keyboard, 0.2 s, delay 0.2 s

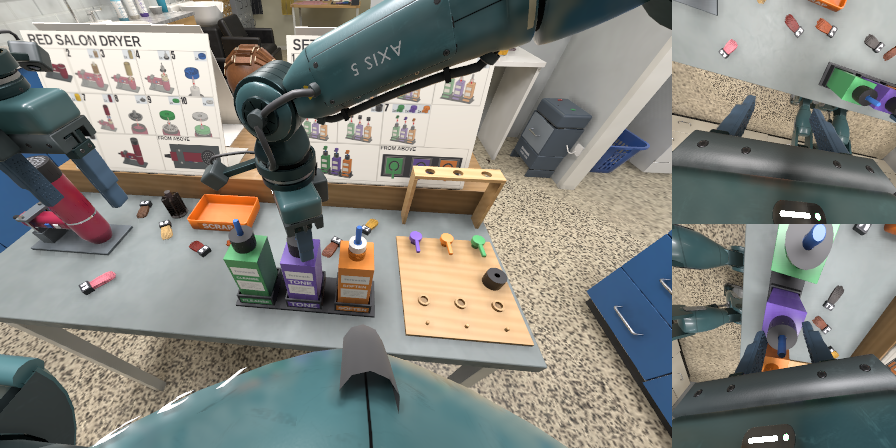R -55 306 262, 2 100 1, -37 0 93, 50. L -323 208 251, 0 100 1, 100 0 -3, 76. Base. Head 5 46. Camera 465, 0 72 69, 100 0 0

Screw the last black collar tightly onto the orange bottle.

R> d14 r30 w1 q8 z3
